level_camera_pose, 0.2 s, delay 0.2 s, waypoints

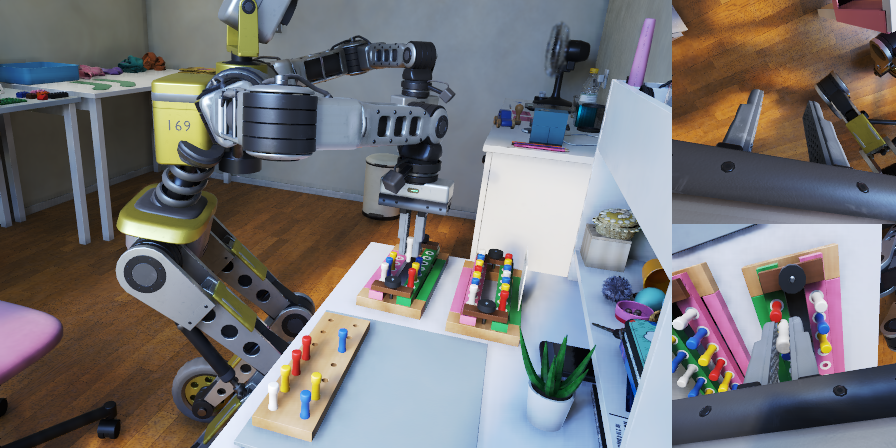R 143 346 831, 0 100 -1, -93 0 36, 11. L 190 266 1260, 0 100 0, -81 0 -58, 39. Base. Camera 448, 2 35 94, 100 -5 0
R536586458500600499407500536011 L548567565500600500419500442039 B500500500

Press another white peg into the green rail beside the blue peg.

R545590475500600500407500536000 L547567565500600500419500442039
